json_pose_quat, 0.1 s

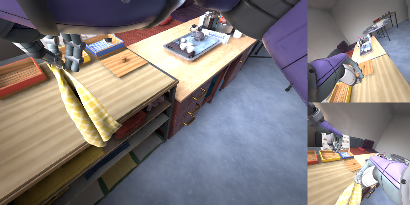R 404 170 298, 21 22 -95, 97 -19 17, 0, tips 13 48 123, 22 51 126, 4 52 128, -12 47 122. L 545 306 297, 11 -16 -98, -86 49 -17, 0, tips 11 -44 124, 24 -49 123, 1 -53 128, -13 -52 122. Base. Head 0 50. Camera 196 0 435, 64 0 -77, 0 -100 0
{"right": {"position": [0.404, 0.170, 0.298], "rotation": [0.018, -0.757, -0.635, -0.155], "gripper": 0.000, "thumb": [0.013, 0.048, 0.123], "index": [0.022, 0.051, 0.126], "middle": [0.004, 0.052, 0.128], "ring": [-0.012, 0.047, 0.122]}, "left": {"position": [0.545, 0.306, 0.297], "rotation": [0.007, -0.497, 0.862, -0.094], "gripper": 0.000, "thumb": [0.011, -0.044, 0.124], "index": [0.024, -0.049, 0.123], "middle": [0.001, -0.053, 0.128], "ring": [-0.013, -0.052, 0.122]}, "base": [0.000, 0.000, 0.000], "head": [0.002, 0.872]}

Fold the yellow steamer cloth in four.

{"right": {"position": [0.415, 0.159, 0.300], "rotation": [0.021, -0.727, -0.671, -0.144], "thumb": [0.021, 0.084, 0.099], "index": [0.018, 0.024, 0.111], "middle": [0.005, 0.035, 0.117]}, "left": {"position": [0.546, 0.307, 0.291], "rotation": [-0.013, -0.513, 0.852, -0.104], "gripper": 0.023, "thumb": [0.012, -0.026, 0.125], "index": [0.024, -0.065, 0.125], "middle": [0.000, -0.065, 0.128], "ring": [-0.013, -0.067, 0.122]}, "head": [0.001, 0.872]}
